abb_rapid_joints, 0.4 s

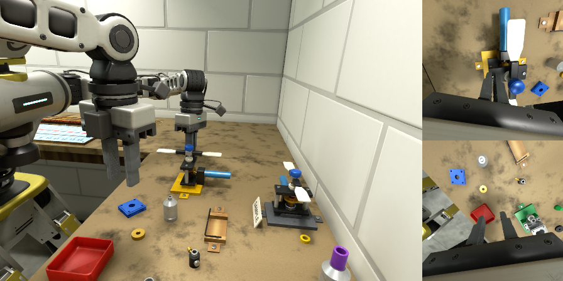R joints 139 42 -126 110 -57 80 -12, 392 -189 1021, 0 0 -100, 91 -41 0, 32. L joints 88 35 -78 95 93 -96 -140, 462 121 939, -1 -10 -99, -34 -93 10, 5. Torso joints 346. Base. Camera 553 -536 1210, -5 94 -33, 100 6 3
T_ROB_R: MoveAbsJ [139.3,41.7,-126.3,109.9,-56.7,80.1,-12.4], vmax, fine, tool0;
T_ROB_R: g_MoveTo 32.0;
T_ROB_L: MoveAbsJ [87.7,34.9,-78.3,94.9,92.5,-95.8,-139.9], vmax, fine, tool0;
T_ROB_L: g_MoveTo 5.5;
Set_torso [345.9];
Set_base [0.0,0.0,0.0];

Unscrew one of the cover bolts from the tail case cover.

T_ROB_R: MoveAbsJ [139.1,41.5,-126.3,109.7,-56.7,80.1,-12.4], vmax, fine, tool0;
T_ROB_L: MoveAbsJ [88.4,35.1,-80.0,94.8,92.5,-94.4,-84.2], vmax, fine, tool0;
T_ROB_L: g_MoveTo 0.3;
Set_base [0.1,0.0,0.0];
